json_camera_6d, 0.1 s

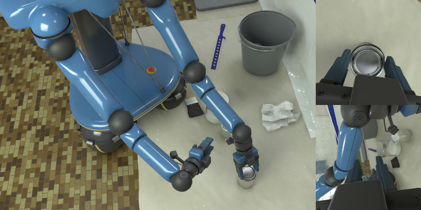R 202 155 1435, 53 -51 68, 11 83 54, 30. L 392 290 1577, 26 79 55, -88 42 -20, 68. Camera 1576, -11 -60 -80
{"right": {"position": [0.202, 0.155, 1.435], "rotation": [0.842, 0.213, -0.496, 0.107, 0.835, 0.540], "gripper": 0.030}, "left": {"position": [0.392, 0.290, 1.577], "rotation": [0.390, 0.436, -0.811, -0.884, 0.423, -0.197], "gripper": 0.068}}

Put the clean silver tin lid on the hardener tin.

{"right": {"position": [0.202, 0.155, 1.435], "rotation": [0.841, 0.213, -0.497, 0.107, 0.835, 0.540], "gripper": 0.030}, "left": {"position": [0.393, 0.294, 1.581], "rotation": [0.389, 0.436, -0.812, -0.884, 0.423, -0.197], "gripper": 0.058}}
